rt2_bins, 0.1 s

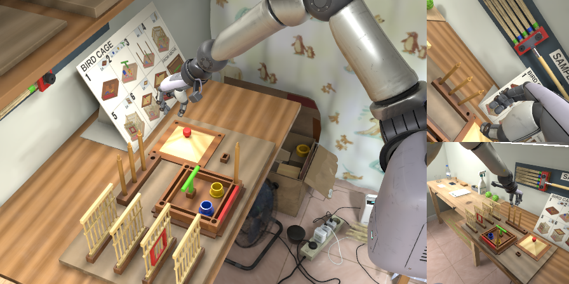R 571 -326 263, 1 -2 -100, 98 -20 1, 23, tips 13 21 104, 19 57 105, 6 58 105, -8 33 55. Base. Camera 278 583 1019, 15 -73 -67, -98 -21 0

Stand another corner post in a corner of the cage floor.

0 144 128 120 129 129 128 180 128 128 128 128 128 128 128 128 128 128 128 128 128 128 128
